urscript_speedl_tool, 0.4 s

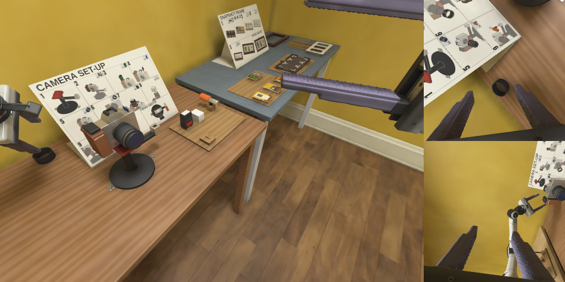R 96 74 221, -97 -6 24, -8 99 -7, 66. L -503 384 427, -28 83 48, 18 54 -82, 80. Base. Head 3 44. Camera 556, 0 69 72, 100 0 0

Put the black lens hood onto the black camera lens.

speedl(in_tool([0.000, 0.000, 0.000, 0.00, 0.00, 0.00]), a=5) # right
rq_move(123) # right
speedl(in_tool([-0.052, 0.012, 0.078, -0.04, 0.01, 0.72]), a=5) # left
rq_move(96) # left
set_base([0.000, 0.000, 0.000])
set_head([0.00, 0.00])
